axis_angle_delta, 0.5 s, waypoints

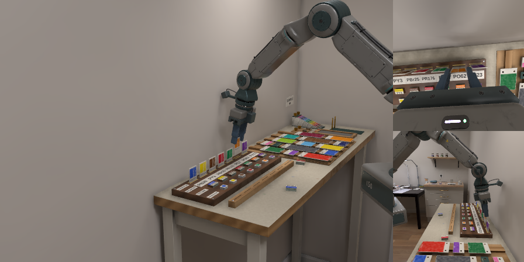R 488 -440 71, 16 -13 -98, -64 -77 0, 39. Base. Camera 756 1027 491, -8 -96 -25, -100 9 -2

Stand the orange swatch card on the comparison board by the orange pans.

position: 0.0 0.0 -0.7; rotation: -0.40 -0.92 -0.03 0.1; gripper: 3.4
base: 0.0 0.0 0.0
